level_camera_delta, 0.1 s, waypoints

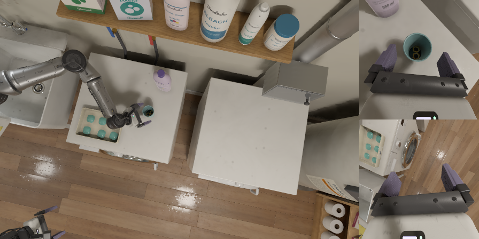R -493 976 -289, 49 84 21, 36 2 -93, 94. L -184 1228 190, 69 64 32, 42 0 -91, 94. Base. Camera 1319, 1 99 13, 100 -1 0

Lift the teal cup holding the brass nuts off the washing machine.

R500500500 L523526516499500501500 B500500500
